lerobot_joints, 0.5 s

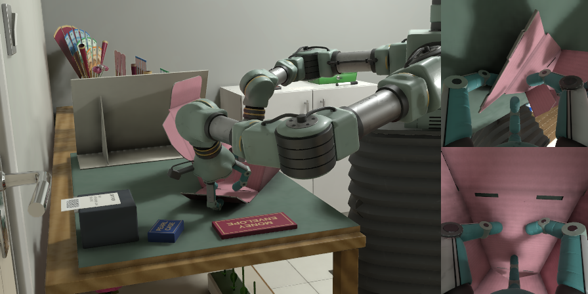R joints 87 20 -96 97 -123 88 82, 510 -22 18, 10 14 -99, -86 51 -2, 74, tips 0 -30 132, 24 14 129, -68 38 146. L joints 66 56 -66 95 -102 90 -24, 493 237 39, -1 -55 -84, 86 -43 27, 44, tips 0 30 133, 26 -15 133, -26 -15 133. Torso joints 242. Base. Camera 90 1405 439, 32 -92 -23, -95 -32 -4
{"right_j1.pos": 87.2, "right_j2.pos": 20.5, "right_j3.pos": -96.4, "right_j4.pos": 96.9, "right_j5.pos": -123.3, "right_j6.pos": 87.9, "right_j7.pos": 82.2, "right_grip.pos": 52, "right_thumb_x.pos": 0.0, "right_thumb_y.pos": -30.0, "right_thumb_z.pos": 132.1, "right_index_x.pos": 24.2, "right_index_y.pos": 13.9, "right_index_z.pos": 129.4, "right_middle_x.pos": -67.6, "right_middle_y.pos": 38.3, "right_middle_z.pos": 145.9, "left_j1.pos": 65.6, "left_j2.pos": 56.0, "left_j3.pos": -66.3, "left_j4.pos": 95.1, "left_j5.pos": -102.0, "left_j6.pos": 90.2, "left_j7.pos": -24.4, "left_grip.pos": 31, "left_thumb_x.pos": 0.0, "left_thumb_y.pos": 30.1, "left_thumb_z.pos": 132.6, "left_index_x.pos": 25.8, "left_index_y.pos": -15.2, "left_index_z.pos": 132.7, "left_middle_x.pos": -26.5, "left_middle_y.pos": -14.5, "left_middle_z.pos": 132.7, "t1.pos": 242.5, "forward.pos": 0.0, "left.pos": 0.0, "turn_left.pos": 0.0}

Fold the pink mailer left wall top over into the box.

{"right_j1.pos": 86.5, "right_j2.pos": 20.1, "right_j3.pos": -96.9, "right_j4.pos": 96.3, "right_j5.pos": -124.0, "right_j6.pos": 87.4, "right_j7.pos": 82.5, "right_grip.pos": 50, "right_thumb_x.pos": 0.0, "right_thumb_y.pos": -29.8, "right_thumb_z.pos": 132.7, "right_index_x.pos": 26.3, "right_index_y.pos": 14.6, "right_index_z.pos": 133.0, "right_middle_x.pos": -59.4, "right_middle_y.pos": 37.7, "right_middle_z.pos": 148.8, "left_j1.pos": 72.4, "left_j2.pos": 52.0, "left_j3.pos": -67.2, "left_j4.pos": 99.8, "left_j5.pos": -106.2, "left_j6.pos": 95.0, "left_j7.pos": -14.8, "left_grip.pos": 31, "left_thumb_x.pos": 0.0, "left_thumb_y.pos": 30.3, "left_thumb_z.pos": 133.2, "left_index_x.pos": 25.4, "left_index_y.pos": -14.8, "left_index_z.pos": 132.7, "left_middle_x.pos": -26.6, "left_middle_y.pos": -14.7, "left_middle_z.pos": 132.9, "t1.pos": 242.0, "forward.pos": 0.1, "left.pos": 0.0, "turn_left.pos": 0.0}
